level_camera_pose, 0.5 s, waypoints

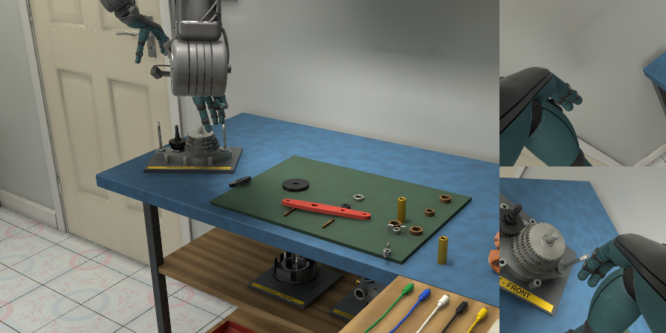R -116 529 1581, 19 97 -14, 26 9 96, 65, tips 15 7 124, 23 87 125, 6 87 125, -10 40 66. L -322 461 2059, 0 100 1, -70 1 -72, 96, tips 15 12 123, 21 -106 124, 4 -106 125, -13 -107 122. Base. Camera 1473, -2 38 92, 100 5 0
R471632645519597486526509596065t500500500i500500500m500500500r500500500 L420615765500600501430501428096t500500500i500500500m500500500r500500500 B500500500

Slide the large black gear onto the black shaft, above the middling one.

R488650629531591474532516593065i500501500
